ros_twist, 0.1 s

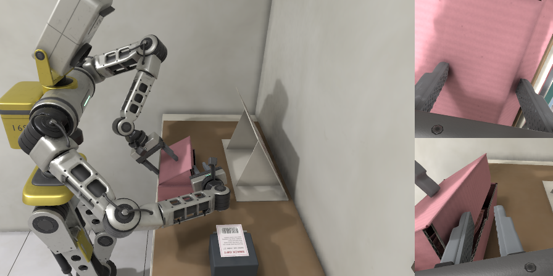R 483 -65 118, -21 96 -18, 95 24 20, 25. L 361 -20 99, 67 -1 -75, -75 1 -67, 81. Base. Camera 391 -981 808, 10 85 -52, 99 -9 6

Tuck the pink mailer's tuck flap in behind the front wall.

right_twist: {linear: {x: 0.008, y: 0.001, z: -0.009}, angular: {x: -0.10, y: 0.16, z: 0.01}}
right_gripper: {position: 0.026}
left_twist: {linear: {x: 0.000, y: 0.000, z: -0.005}, angular: {x: 0.00, y: 0.00, z: 0.00}}
left_gripper: {position: 0.080}
cmd_vel: {linear: {x: 0.000, y: 0.000}, angular: {z: 0.00}}
